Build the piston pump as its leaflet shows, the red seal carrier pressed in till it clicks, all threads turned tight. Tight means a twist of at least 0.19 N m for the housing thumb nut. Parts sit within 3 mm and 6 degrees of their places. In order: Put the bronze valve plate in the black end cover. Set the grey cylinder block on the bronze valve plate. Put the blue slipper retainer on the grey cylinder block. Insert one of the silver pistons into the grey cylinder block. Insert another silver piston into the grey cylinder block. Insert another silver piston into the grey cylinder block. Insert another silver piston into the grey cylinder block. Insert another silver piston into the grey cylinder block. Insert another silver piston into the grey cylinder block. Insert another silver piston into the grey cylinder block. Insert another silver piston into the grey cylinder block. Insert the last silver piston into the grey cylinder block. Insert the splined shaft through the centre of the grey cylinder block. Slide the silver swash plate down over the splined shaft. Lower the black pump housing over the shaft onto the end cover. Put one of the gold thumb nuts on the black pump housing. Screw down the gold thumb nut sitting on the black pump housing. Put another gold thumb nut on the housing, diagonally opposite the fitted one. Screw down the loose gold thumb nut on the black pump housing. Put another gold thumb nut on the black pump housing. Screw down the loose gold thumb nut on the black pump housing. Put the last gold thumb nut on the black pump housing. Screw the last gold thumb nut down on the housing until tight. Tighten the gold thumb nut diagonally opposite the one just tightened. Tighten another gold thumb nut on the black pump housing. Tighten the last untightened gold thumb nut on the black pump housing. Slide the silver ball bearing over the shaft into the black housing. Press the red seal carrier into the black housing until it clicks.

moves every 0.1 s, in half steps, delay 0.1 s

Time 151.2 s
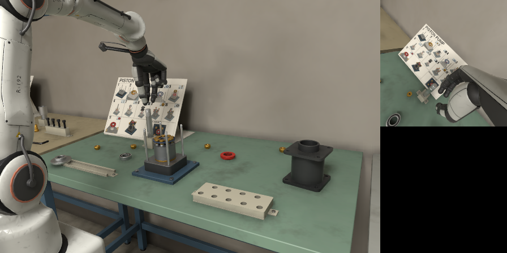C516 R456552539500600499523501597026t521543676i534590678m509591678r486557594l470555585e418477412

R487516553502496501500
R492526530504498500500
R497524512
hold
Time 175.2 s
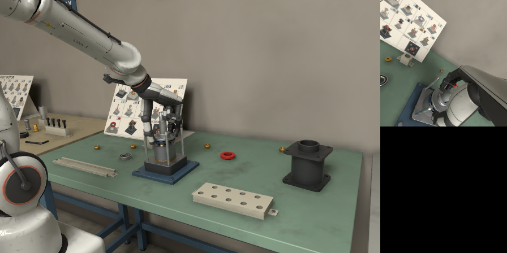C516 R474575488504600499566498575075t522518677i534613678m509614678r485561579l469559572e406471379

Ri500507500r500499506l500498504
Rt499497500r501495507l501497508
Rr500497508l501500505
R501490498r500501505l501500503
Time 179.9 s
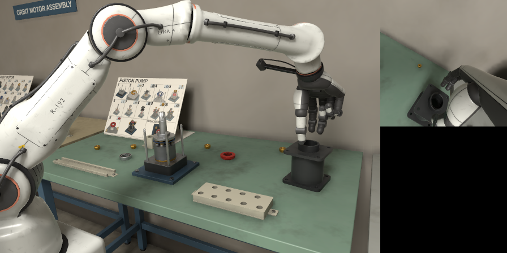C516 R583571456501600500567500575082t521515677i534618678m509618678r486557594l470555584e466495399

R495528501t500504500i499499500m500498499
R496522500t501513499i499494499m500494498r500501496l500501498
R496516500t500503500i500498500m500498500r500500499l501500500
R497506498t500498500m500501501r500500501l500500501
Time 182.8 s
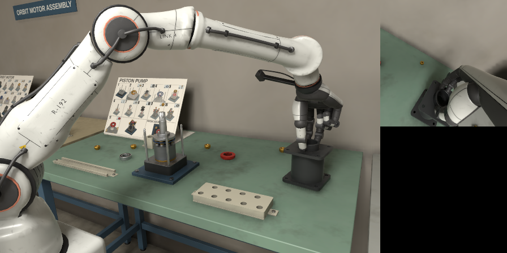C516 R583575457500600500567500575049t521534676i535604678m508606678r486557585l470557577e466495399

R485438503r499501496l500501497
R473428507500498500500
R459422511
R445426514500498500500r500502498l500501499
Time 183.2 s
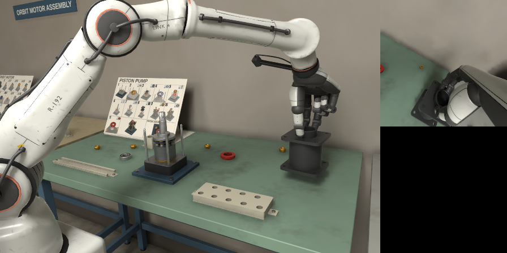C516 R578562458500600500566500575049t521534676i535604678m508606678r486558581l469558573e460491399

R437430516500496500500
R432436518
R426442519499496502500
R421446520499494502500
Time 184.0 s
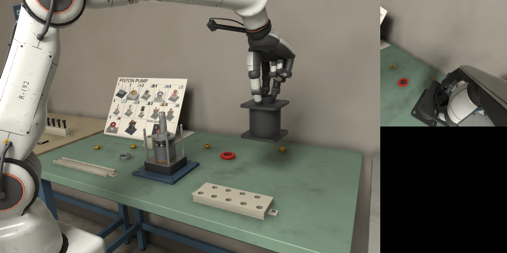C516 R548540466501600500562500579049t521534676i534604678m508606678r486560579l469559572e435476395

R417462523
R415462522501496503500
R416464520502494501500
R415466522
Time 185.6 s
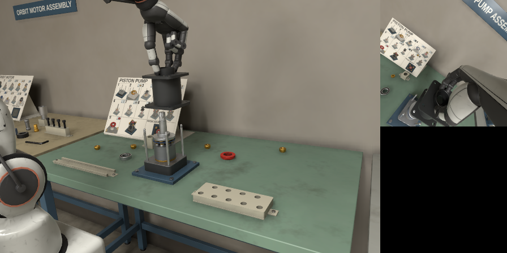C516 R476520486500600499553501585050t522534676i534604678m508606678r485561579l469559572e402472374

R485536503
R496546500
R499546497
R501540498500500500500t502538487
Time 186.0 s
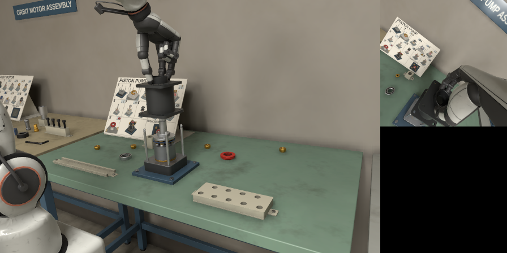C516 R473529488500600500552501585049t522534676i534604678m508606678r485561579l469559572e401472372

R501528498
R501514498
hold
hold
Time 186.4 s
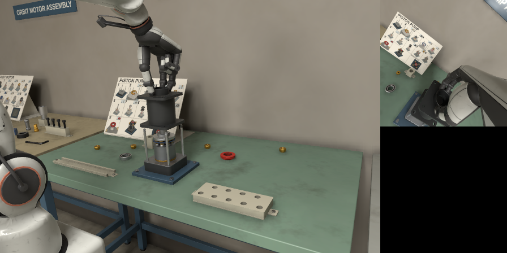C516 R473536488499600499552501585049t521534676i534604678m508606678r485561579l469559572e401472373

hold
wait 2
R501494498
hold
hold
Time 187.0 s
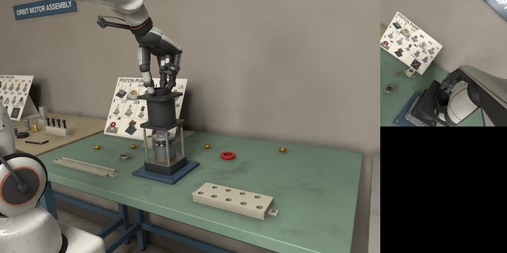C516 R474536488500600499552501585049t521534676i534604678m508606678r485561579l469559572e401472373

hold
R497496498501500498500
R497498498502500497500
R497502498
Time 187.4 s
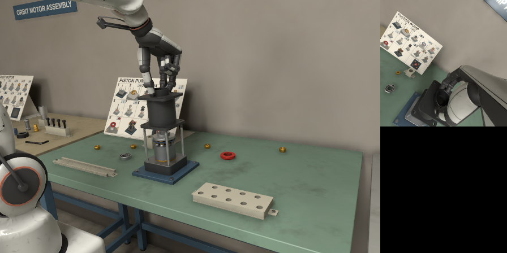C516 R473537488501600500552500585049t521534676i534604678m508606678r485561579l469559572e401472372

R499502497
R499504497
R501502498
R501504498
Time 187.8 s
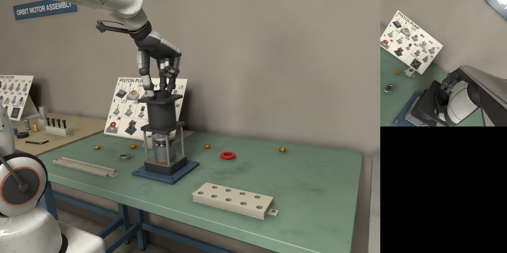C516 R473539488501600500552499585049t521534676i534604678m508606678r485561579l469559572e401472372

R499502497
R499498497
hold
hold
R499506497
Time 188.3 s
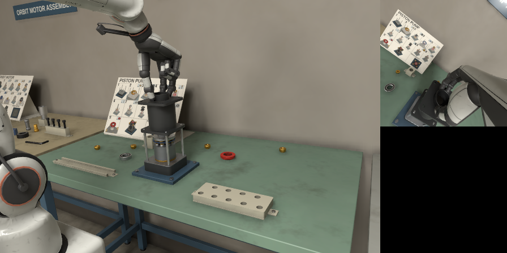C516 R473540488501600500552499585049t521534676i534604678m508606678r485561579l469559572e401472372

R501520498
R500534500
R501538498
R499544497
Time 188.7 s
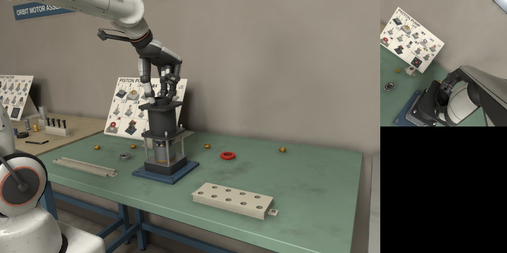C516 R473546488501600500552500585050t521534676i534604678m509606678r485561579l469559572e401472372

R499544497
R501542498
R501536498
R499524497
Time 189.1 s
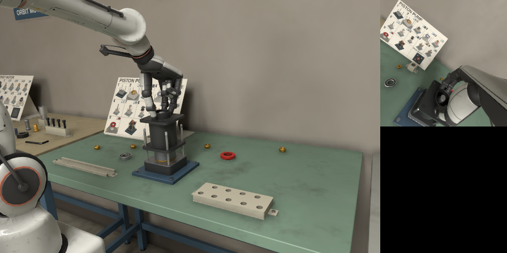C516 R473557488501600500552500585050t521534676i534604678m509606678r485561579l469559572e402472374

R499518497
R501514498
R501514498
R499514497
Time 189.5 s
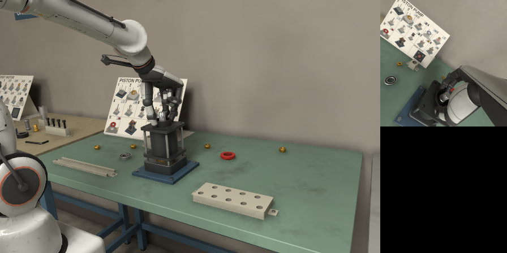C516 R473563488501600500552499585050t521534676i534604678m509606678r485561579l469559572e403472375

R499510497
R501506498
R501504498
hold
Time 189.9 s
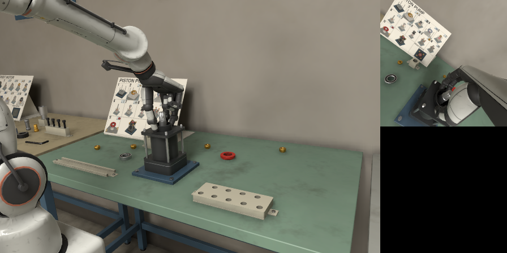C516 R473566488501600500552499585049t521534676i534604678m509606678r485561579l469559572e403471376

hold
R501504498t502520495i499489498m500490497
Rt500499500i500499500m500499500
Ri500501500m500501500
Rt500499500i499502500m500502500
Rt500499500i499502500m500502500
Rt500498500i500503500m500503500
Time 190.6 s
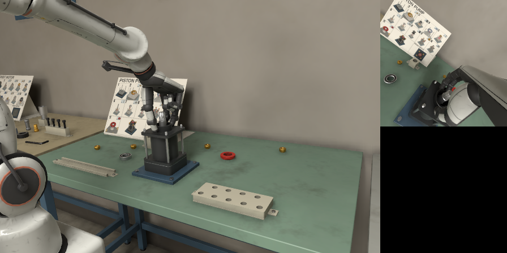C516 R473566488501600500552499585055t522532676i534607678m508609678r485561579l469559572e404471376

R499504497t500488500i500509500m500508500r500500504l501498503
Rt499486500i500508500m500506500r500498505l500498504
Rt499485501i500503500m500502500r500497510l501497508
Rt500490501i500498500m500498500l500499505
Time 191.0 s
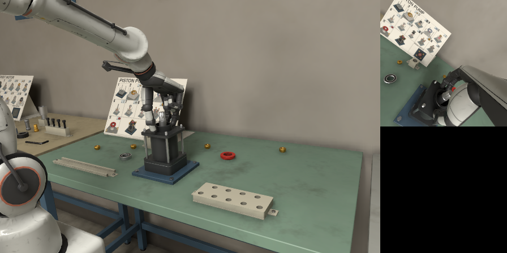C516 R474566488501600500552499585073t521520676i534615678m509615678r486558585l469557577e404471376

R499496497m500497500r500500505l501500504
R498486496t500502500r500500503l501500502
R499472497t500505500r500500503l501500502
R498462499t500506500r500500503l500500502
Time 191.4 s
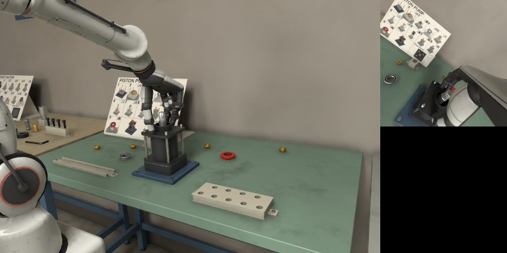C516 R473563487501600500552499585074t521517677i534612678m508612678r486558591l469556582e403472375

R500454500r500500502l500500502
R500444500
R499442497l501499501
R498450499l501499501
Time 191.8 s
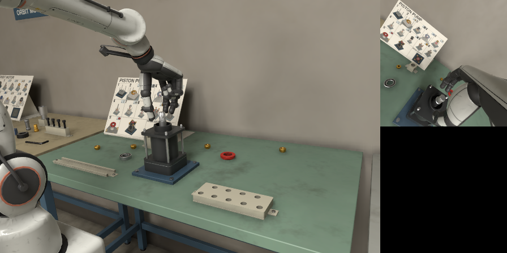C516 R473552487501600501552499585070t521521677i534612678m508612678r486558593l469556584e401472372

R500464500
hold
hold
hold
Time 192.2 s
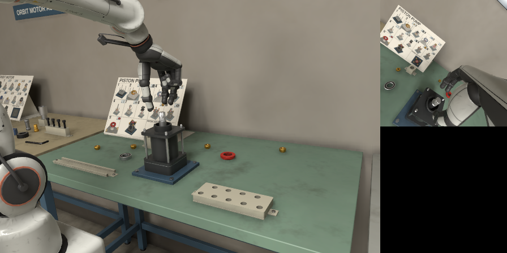C516 R473547488501600500552499585070t521521677i534612678m508612678r486557594l470555584e401472372

hold
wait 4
B500496500
B502484500
B504469500
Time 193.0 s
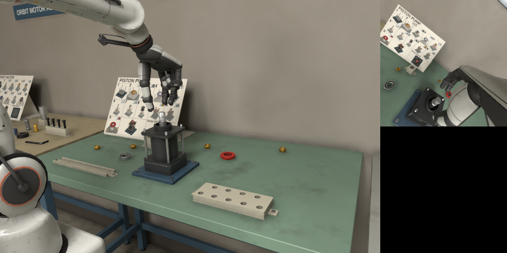C516 R475547487502600500552499585070t521521677i534612678m509612678r486557594l470555584e404472371

B506456500
B507450500
B507450500
R500500500 B506458500
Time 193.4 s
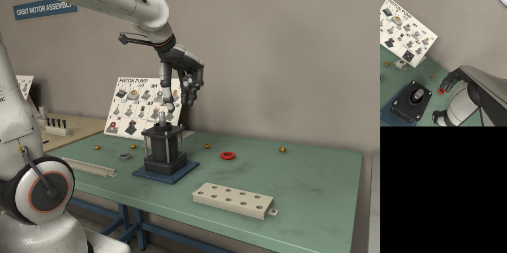C516 R495547479501600500552499585070t521521677i534612678m509612678r486557594l470555584e423472363

B504470501
B501486500
hold
hold
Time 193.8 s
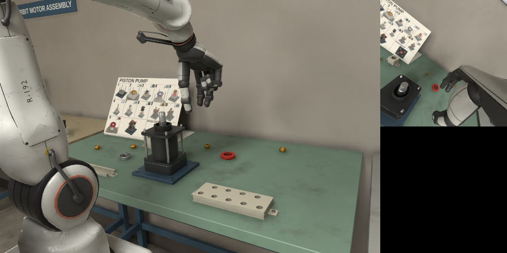C516 R502547475501600500552499585070t521521677i534612678m509612678r486557594l470555584e430472360

hold
hold
R513494505t500502500i500498500m500498500
R525490513t500508500i500492500m500492500
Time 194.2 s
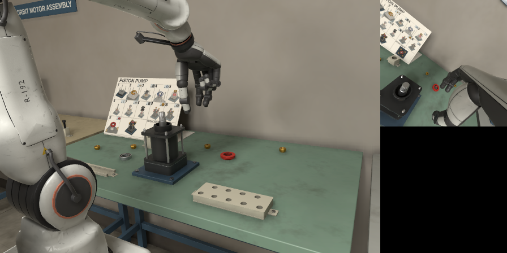C516 R503547476501600500552499585069t521521677i534612678m509612678r486557594l470555584e430472361

R540498519500502500500t500512500i500488500m500488500
R555508525500504500500t500511500i500488500m500488500
R570520534500506500500t500511500i500489500m500489500
R583528540501510498500t500503500i500495500m500495500
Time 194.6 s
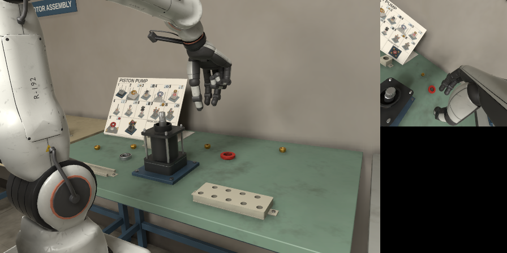C516 R515549482501600499554500584042t521534677i534598678m508598678r486557594l470555584e438471371

R588532543503512499500t500504500i500497500m500497500
R592532545503512499500t500502499i500498499m500499499
R594534546501512498500t501509498i499495499m500495499r500500497l500500498
R590534544502512497500t500502500i500499500m500499500r500499500l501500500
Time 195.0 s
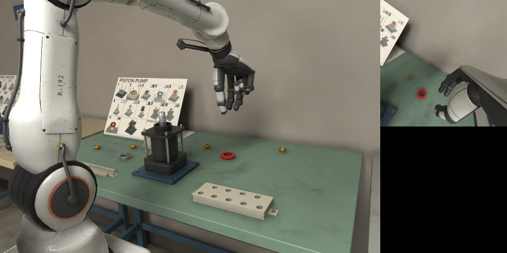C516 R535556492499600499561501579033t522539676i534593677m508594677r486557593l470555584e451474387

R590534544502514497500t500506499i500497500m500497500r500500498l500500499
R592534545502514497500t499497501i500502501m501502501r500500502l500500501
R590538544502512497500l500500501
R587540542505512496500
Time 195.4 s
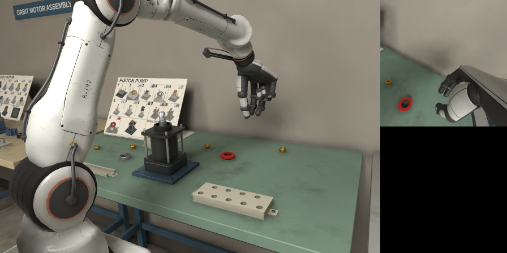C516 R555564502499600498569502573031t521540676i533593678m509593678r486557593l469555584e466482401

R585544541505512496500m500501500
R585550541502514497500
R581558541502512497500
R574564537502512497500
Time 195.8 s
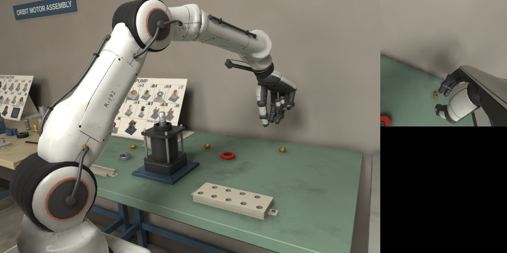C516 R574576511499600499575501566033t521539677i533594678m509594678r486557594l470555585e480496414

R560570528502510497500
R542570523503506495500
R525560513
R510546503
